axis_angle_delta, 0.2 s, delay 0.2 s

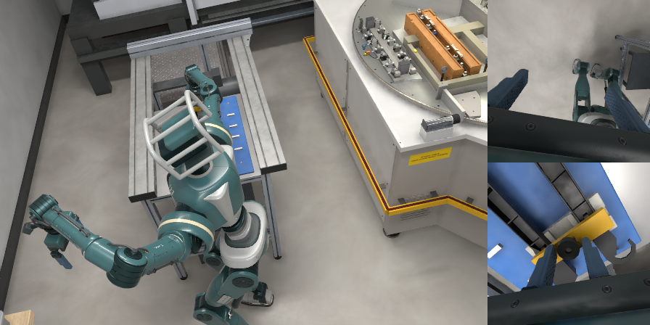R 254 -785 78, -1 1 -100, 99 -14 -1, 37. L 366 317 447, 0 0 -100, 0 -100 0, 110. Base. Camera -399 961 1560, 18 -66 -73, -98 -12 -14

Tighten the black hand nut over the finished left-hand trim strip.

right position: 0.0 0.1 0.0; rotation: 0.02 -0.02 1.00 12.1; gripper: 1.5
left position: 0.0 0.0 0.0
base: 0.0 0.0 0.0
